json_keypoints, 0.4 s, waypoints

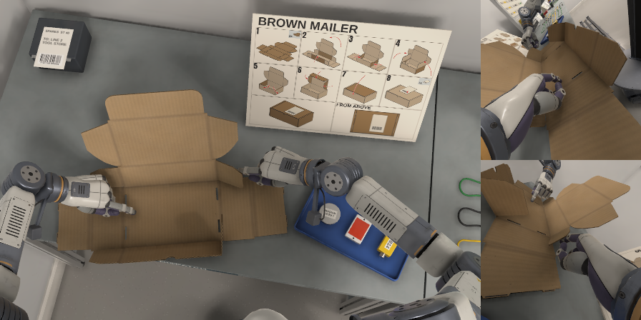R 489 -147 20, 21 28 -94, 57 74 35, 0, tips 32 78 95, 28 108 122, 5 40 64, -10 38 59, -22 37 55. L 532 227 0, -4 -15 -99, 24 96 -15, 0, tips 33 -78 95, 29 -109 121, 5 -40 64, -10 -37 59, -22 -37 55. Camera 129 4 1245, 32 -9 -94, -29 -96 -1
{"right": {"points": [463.4, -180.2, 132.5, 483.2, -154.4, 16.6, 494.6, -139.5, 23.5], "thumb": [32.3, 78.2, 94.5], "index": [28.1, 108.4, 122.0], "middle": [5.2, 40.2, 64.2], "ring": [-10.0, 37.8, 58.7], "little": [-22.0, 37.3, 54.7]}, "left": {"points": [536.6, 244.3, 119.1, 534.0, 236.4, -1.0, 529.1, 217.2, 2.0], "thumb": [32.8, -78.3, 94.9], "index": [28.8, -109.3, 121.5], "middle": [5.2, -40.3, 63.9], "ring": [-9.9, -37.3, 59.0], "little": [-22.0, -37.5, 54.6]}}

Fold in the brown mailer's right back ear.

{"right": {"points": [443.7, -115.7, 159.4, 454.9, -104.1, 40.0, 469.0, -90.6, 44.3], "thumb": [33.0, 78.7, 94.1], "index": [29.4, 110.6, 120.9], "middle": [5.2, 40.2, 64.1], "ring": [-10.0, 37.8, 58.6], "little": [-21.7, 37.4, 54.7]}, "left": {"points": [535.9, 244.7, 108.9, 534.9, 242.0, -11.4, 530.1, 222.7, -9.3], "thumb": [32.8, -78.2, 94.9], "index": [25.8, -89.3, 126.1], "middle": [5.2, -40.3, 63.8], "ring": [-10.0, -37.3, 58.9], "little": [-21.3, -37.8, 54.7]}}
